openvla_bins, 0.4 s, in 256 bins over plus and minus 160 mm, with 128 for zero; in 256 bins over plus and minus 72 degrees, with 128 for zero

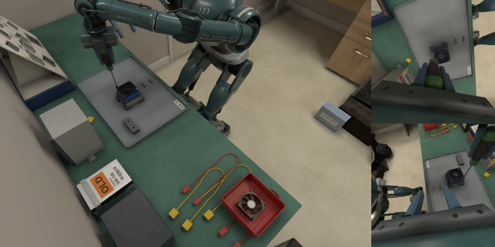R -238 -374 936, 46 85 26, -76 53 -37, 48. L -289 -234 850, 0 58 82, 99 -13 9, 29. Base. Camera 778, -1 -58 -82

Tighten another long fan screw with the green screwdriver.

128 128 128 128 128 128 112 127 126 127 128 173 192 1 128 128 128
